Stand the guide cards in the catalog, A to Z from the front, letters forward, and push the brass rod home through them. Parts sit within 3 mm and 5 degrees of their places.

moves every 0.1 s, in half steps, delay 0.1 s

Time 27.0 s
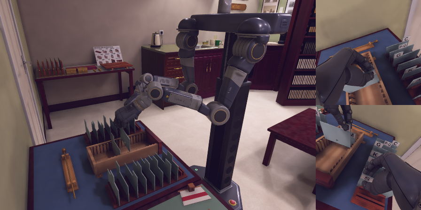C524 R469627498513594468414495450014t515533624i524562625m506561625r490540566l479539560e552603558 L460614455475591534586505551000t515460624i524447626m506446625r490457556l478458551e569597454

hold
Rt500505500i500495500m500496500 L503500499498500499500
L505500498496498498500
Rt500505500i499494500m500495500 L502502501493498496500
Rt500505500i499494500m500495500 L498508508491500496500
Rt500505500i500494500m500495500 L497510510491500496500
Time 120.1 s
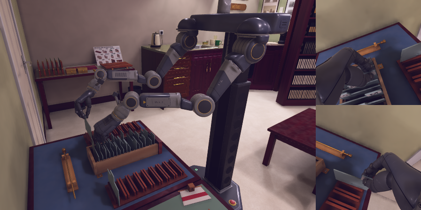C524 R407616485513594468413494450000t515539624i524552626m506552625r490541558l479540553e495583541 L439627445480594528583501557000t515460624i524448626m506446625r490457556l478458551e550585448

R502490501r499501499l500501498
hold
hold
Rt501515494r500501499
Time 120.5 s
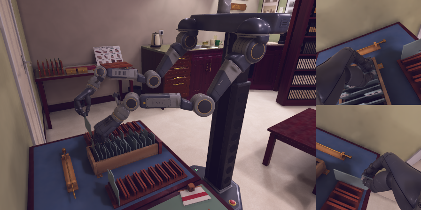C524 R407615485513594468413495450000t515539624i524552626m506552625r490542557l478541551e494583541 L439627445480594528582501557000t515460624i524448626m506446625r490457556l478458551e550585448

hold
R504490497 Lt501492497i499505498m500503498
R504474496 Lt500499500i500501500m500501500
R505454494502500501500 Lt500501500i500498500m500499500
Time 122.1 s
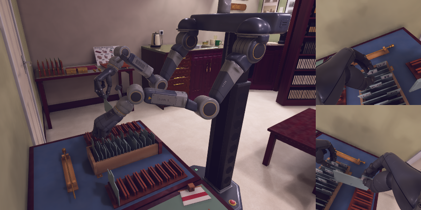C524 R444586475509595472412495453000t514539624i524551626m506553625r490542556l478541551e506591539 L446614429479594528584503554014t515468624i523439626m506439625r490459564l479461559e555586442

R608502480503502499500 L543498405499504502500r500501501
R608502480 L543498405r500501501
R607506482502500501500 L543498405499502502500
R593520484504500502500 L542498407499502502500
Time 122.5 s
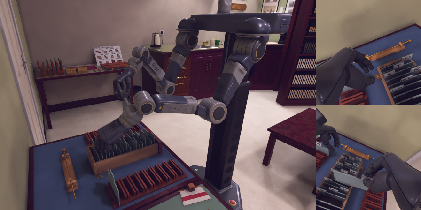C524 R468587471508596473411495454000t514539624i524551626m506553625r490542556l478541551e517597540 L455614408478594528585504552014t515468624i523439626m506439625r490460566l479461560e560586435

R572538486 L541500409497504501500
R546558487501500498500 L536506419
R525580490 L528514440
R513586493 L517528462500502500500
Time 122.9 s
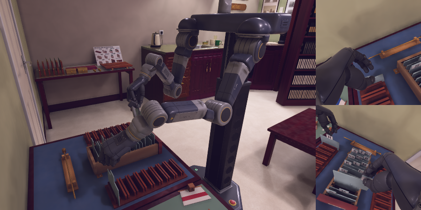C524 R479600467509596474411496454000t514539624i524551626m506553625r490542556l478541551e529601546 L463616390479594527586505550014t515468624i523439626m506439625r490460566l479461560e562584429

R507574495 L507544481
R504552496 L503548495
R504534496 L502540501
R504518497 L501526503
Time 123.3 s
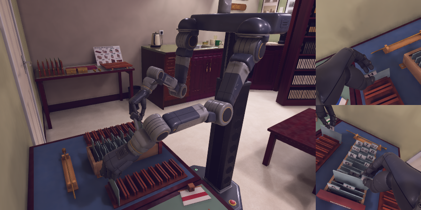C524 R480613466509596474411496454000t514539624i524551626m506553625r490542556l478541551e535603550 L464625387479594528587505550014t515468624i523439626m506439625r490460566l479461560e562584429

R503506499 L501510503
L501502503
hold
hold
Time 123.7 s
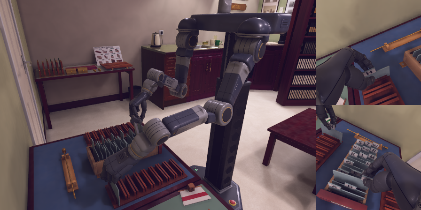C524 R480614466509596474411496454000t514539624i524551626m506553625r490542556l478541551e535603550 L464627387479594528587505550014t515468624i523439626m506439625r490460566l479461560e562584429

hold
hold
R498500504 L501496503
hold
L500498504
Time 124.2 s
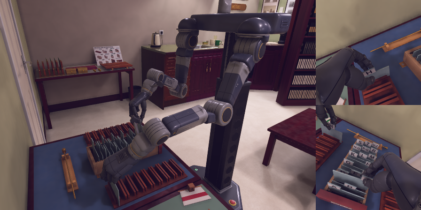C524 R480614466509596474411496454000t514539624i524551626m506553625r490542556l478541551e535603551 L464627387479594528587505550014t515468624i523439626m506439625r490460566l479461560e562584429

hold
hold
R504490502499504502500 L502498501t500495500i500505500m500503501
R506482501498506504500 Lt500494500i500506500m500504501
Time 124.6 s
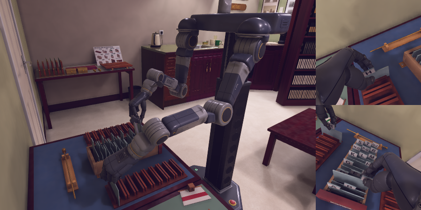C524 R480613466508596474411495455000t514539624i524551626m506553625r490542556l478541551e536603550 L464627387479594528587505550013t515467625i524440626m506440625r490460566l479461560e562585429

R504490500498502504500 Li500507500m500505500
R502502501 Lt500495500i500507500m500506500
R501508503 L500498500t500495500m500506500
R501510503t502515494i497491496r500501500 Lt500497500m500505500
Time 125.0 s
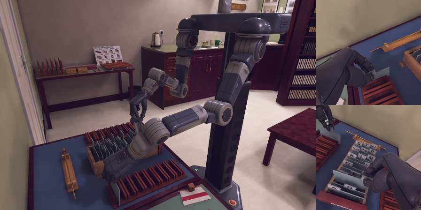C524 R480613466506596473410494456000t514539624i524551626m506553625r490542556l478541551e536603551 L463627387479594528587505550001t515462625i524447627m506446626r490460566l479461560e562584429

Lt501493497i499505498m500502498
L501498503t502487495i498507497m500504497r500500497l500500498
L501494503t502483493i498509496m499506496l501500497
L499484502r500500497
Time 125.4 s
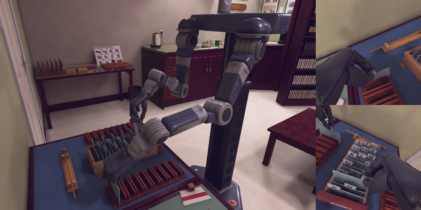C524 R480614466506596473410494456000t514539624i523551626m506553625r490543556l478541551e537603551 L463627387479594528587505550000t515460624i524448626m506447625r490460564l479461558e561584429

L500468500t502484494i497510496m499507496r500500497l501499497
L502456501
L502452501r500500497l500500498
R502500501 L502456501r500500497l500500498
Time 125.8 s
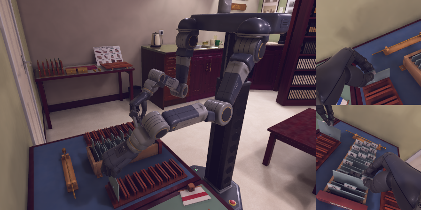C524 R480613466506596473410494456000t514539624i523551626m506553625r490543556l478541551e537603551 L463617387479594527587505550000t515460624i523448626m506447625r491460560l479460555e561583428

L502474501
Lr499499498l500499498e504498493
L503498504
hold
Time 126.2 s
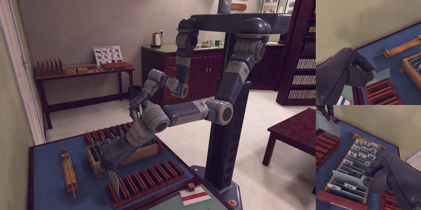C524 R480614466506596473410494456000t514539624i523551626m506553625r490543556l478541551e537603551 L463615387479594528587505550000t515460624i523448626m506447625r490459558l479460552e561583427

Lr500499498l500499499
hold
hold
R503498499499504502500 Lr500498499l500499499
R505500498497506501500
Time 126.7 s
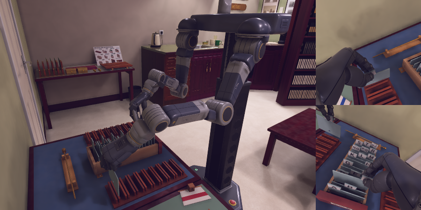C524 R480614465505596472410493458000t514539624i523551626m506553625r490543556l478541551e537603551 L463615387479594528587505550000t515460624i523448626m506447625r490457556l478458551e561583427

R503504504494502499500
R497508510491500496500
R496512512491500496500
R496510509495500497500
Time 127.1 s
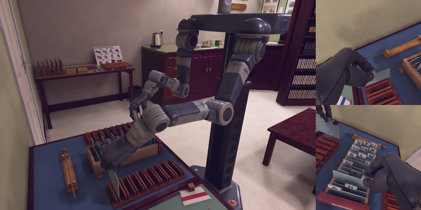C524 R480615466507594467409493459000t514539624i523551626m506553625r490543556l478541551e540603553 L463615387479594528587505550000t515460624i523448626m506447625r490457555l478458551e561583427

R496506507
hold
hold
hold
R502514501
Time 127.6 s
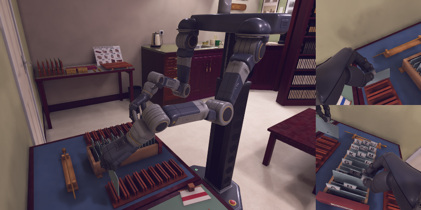C524 R479616467508594467409493459000t514539624i523551626m506553625r490543556l478541551e540603554 L463615387479594528587505550000t515460624i523448626m506447625r490457555l478458551e561583427

R502530501
R504538502
R504538502
R502530501
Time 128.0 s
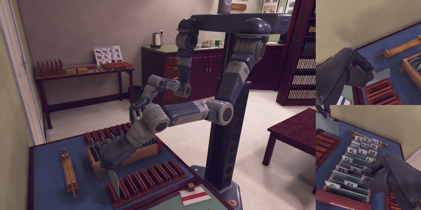C524 R480623467508594467409493459000t514539624i523551626m506553625r490543556l478541551e543603556 L463615387479594528587505550000t515460624i523448626m506447625r490457555l478458551e561583427

R499518502
R501508503
hold
hold
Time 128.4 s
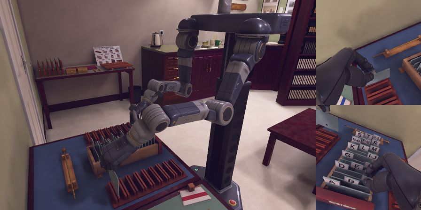C524 R480627467508594467409493459000t514539624i523551626m506553625r490543556l478541551e544603556 L463615387479594528587505550000t515460624i523448626m506447625r490457555l478458551e561583427

hold
Rt501507498i499496499m500496498 L500484504
Rt501500500i500499500m500499500 L497466505
Rt500498500i500501500m500502500 L496448509498498499500
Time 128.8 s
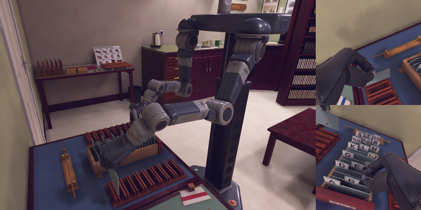C524 R480627467508594467409493459000t514538624i524552626m506553626r490543556l478541551e544603556 L463612387479594527587505550000t515460624i523448626m506447625r490457555l478458551e561582427

Rt500498500i500504500m500503500 L496436513
Rt500497500i500506501m500504500 L495428515
R502494501t500493500i500511500m500509500r500499502l500499501 L496430521499500497500
R499482502496500498500t500489500i500513499m500513500r500500504l501498505 L498438535
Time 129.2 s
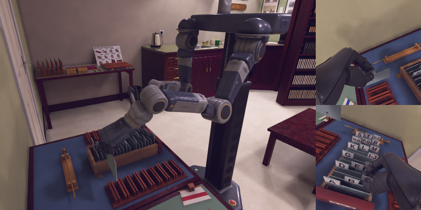C524 R480626467508594467409493459010t514534624i524558627m506558626r490543557l478541551e544603556 L462597391480594526586505551000t515460624i523448626m506447625r490457555l478458551e558579425

R499468502493498496500t500492500m500510500r500499504l500499504 L503448553499498497500
R498450504488498492500l500499503 L507462575497498496500
R493440505485496490500t501498500r500497504l500500502 L511478595
R469446505485496490500 L514490603499500497500
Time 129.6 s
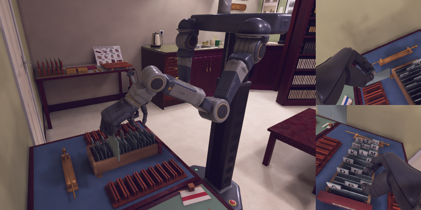C524 R479616467513590459410494458027t514526624i524568625m506568626r490541561l478539556e542603555 L463589406481595525586504552000t515460624i523448626m506447625r490457555l478458551e558582430

R444458501483496489500r500499505l501500502 L515498604499498497500
R420472500482496487500r500500502 L515500604499498497500t501484494m500506497
R404482499480494486500r500500502l500500502 L514502603499500497500
R397484500479494488500r500500501l500500502 L515506601499500497500
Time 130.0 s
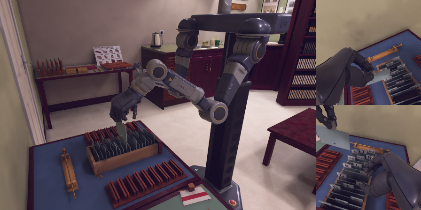C524 R463609466524582449411498455028t515525624i524568625m506568626r490540565l479539558e529602549 L466589429482596523585503553000t514460624i523448626m506447625r490457555l478458551e560588438

R397484500479496488500 L515514597499500497500
R398486498479496488500 L512528580499500497500
R400486499479496488500 L506546559
R403486498479496488500 L502570537
